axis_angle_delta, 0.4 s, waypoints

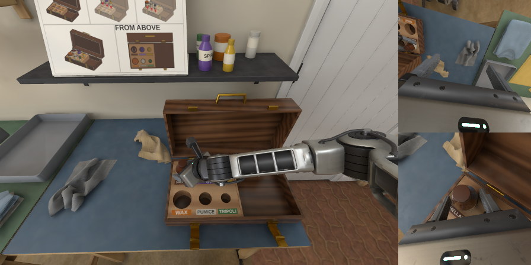R 419 56 73, 43 51 -74, 77 -64 1, 66. L 291 385 382, 0 0 -100, -3 100 0, 110. Base. Head 0 45. Camera 121 0 560, 71 0 -71, 0 -100 0

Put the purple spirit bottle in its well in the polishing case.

right position: -1.2 -4.2 14.3; rotation: 0.01 -0.01 -1.00 8.8
left position: 0.0 0.0 0.0
base: 0.0 0.0 0.0
head: 0.0 -0.1
